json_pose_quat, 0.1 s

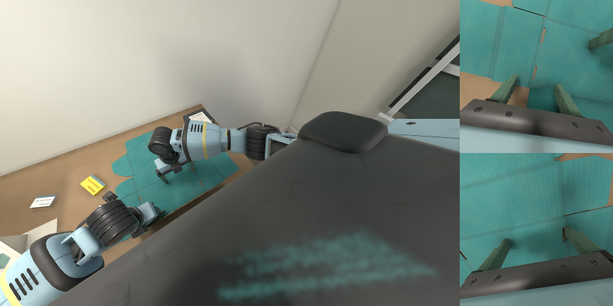R 506 -58 15, 0 0 -100, -3 -100 0, 110. L 399 109 36, 31 -2 -95, -3 -100 1, 75. Base. Camera 125 -43 586, 48 -35 -80, -59 -81 0
{"right": {"position": [0.506, -0.058, 0.015], "rotation": [0.000, 1.000, -0.014, 0.000], "gripper": 0.110}, "left": {"position": [0.399, 0.109, 0.036], "rotation": [0.006, 0.987, -0.014, 0.158], "gripper": 0.075}, "base": [0.000, 0.000, 0.000]}

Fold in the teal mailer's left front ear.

{"right": {"position": [0.507, -0.061, 0.007], "rotation": [0.001, 1.000, -0.014, 0.000]}, "left": {"position": [0.427, 0.121, 0.047], "rotation": [0.003, 0.988, -0.014, 0.154]}}
